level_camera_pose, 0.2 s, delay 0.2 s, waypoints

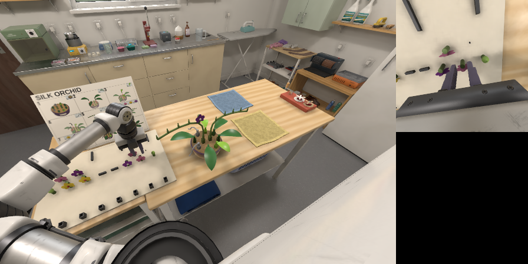R -274 541 400, -1 100 1, 90 0 44, 25. Base. Camera 606, 0 72 70, 100 0 0
R432635350499600501590500544025 B500500500

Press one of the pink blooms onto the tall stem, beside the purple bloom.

R432644350499600500589501545025 B500499500
